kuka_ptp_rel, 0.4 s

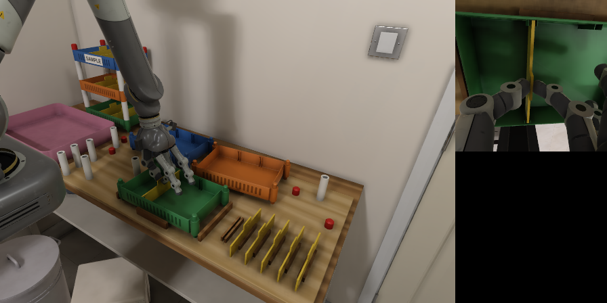R joints -9 35 -6 128 -15 21 97, 467 -11 897, 0 -11 -99, 1 -99 11, 0, tips 0 -13 176, 30 95 176, 0 10 178, -30 95 176. Torso joints 856. Camera -60 -571 1422, 74 45 -50, 53 -85 3

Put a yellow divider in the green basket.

GRIP(6.8)
SET_thumb({thumb_x 0.0, thumb_y -10.0, thumb_z 2.1})
SET_middle({middle_x 0.0, middle_y 10.4, middle_z 2.4})
